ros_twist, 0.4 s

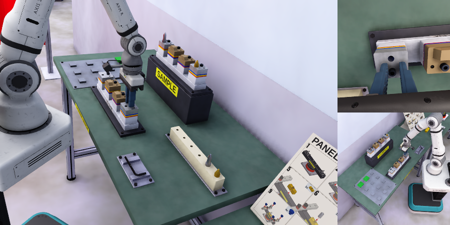R 357 -197 107, 0 -1 -100, 54 84 -1, 18. Base. Camera -458 -724 691, 77 35 -53, 48 -87 13

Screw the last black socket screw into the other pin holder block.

twist: {linear: {x: 0.013, y: -0.046, z: -0.001}, angular: {x: 0.00, y: 0.00, z: 0.00}}
gripper: {position: 0.015}
cmd_vel: {linear: {x: 0.000, y: 0.000}, angular: {z: 0.000}}
